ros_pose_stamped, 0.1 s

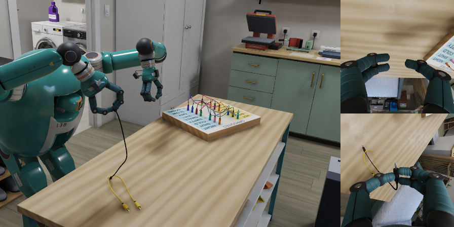R 539 -175 305, 35 49 -80, 51 62 60, 5, tips 0 -13 130, 12 10 131, -12 10 131. L 474 185 225, 25 1 -97, 0 100 1, 29, tips 0 24 130, 12 -23 130, -12 -23 130. Base. Camera 1210 -1033 705, -44 82 -35, 87 49 6
right_pose: {position: {x: 0.5385, y: -0.1754, z: 0.3048}, orientation: {x: 0.312, y: 0.896, z: 0.302, w: 0.089}}
right_gripper: {position: 0.0054}
right_thumb: {thumb_x: 0.0000, thumb_y: -0.0130, thumb_z: 0.1299}
right_index: {index_x: 0.0115, index_y: 0.0095, index_z: 0.1309}
right_middle: {middle_x: -0.0115, middle_y: 0.0095, middle_z: 0.1309}
left_pose: {position: {x: 0.4737, y: 0.1847, z: 0.2247}, orientation: {x: 0.001, y: 0.992, z: 0.004, w: 0.126}}
left_gripper: {position: 0.0293}
left_thumb: {thumb_x: 0.0000, thumb_y: 0.0239, thumb_z: 0.1300}
left_index: {index_x: 0.0115, index_y: -0.0225, index_z: 0.1305}
left_middle: {middle_x: -0.0115, middle_y: -0.0226, middle_z: 0.1305}
base: {forward: 0.0000, left: 0.0000, turn_left: 0.000}

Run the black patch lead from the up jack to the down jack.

right_pose: {position: {x: 0.5388, y: -0.1761, z: 0.3455}, orientation: {x: 0.265, y: 0.892, z: 0.345, w: 0.121}}
right_gripper: {position: 0.0000}
right_thumb: {thumb_x: 0.0000, thumb_y: 0.0027, thumb_z: 0.1194}
right_index: {index_x: 0.0115, index_y: -0.0035, index_z: 0.1234}
right_middle: {middle_x: -0.0115, middle_y: -0.0034, middle_z: 0.1234}
left_pose: {position: {x: 0.4737, y: 0.1846, z: 0.2250}, orientation: {x: 0.001, y: 0.992, z: 0.004, w: 0.126}}
left_gripper: {position: 0.0292}
left_thumb: {thumb_x: 0.0000, thumb_y: 0.0238, thumb_z: 0.1300}
left_index: {index_x: 0.0115, index_y: -0.0227, index_z: 0.1304}
left_middle: {middle_x: -0.0115, middle_y: -0.0227, middle_z: 0.1304}
base: {forward: 0.0000, left: 0.0001, turn_left: 0.000}
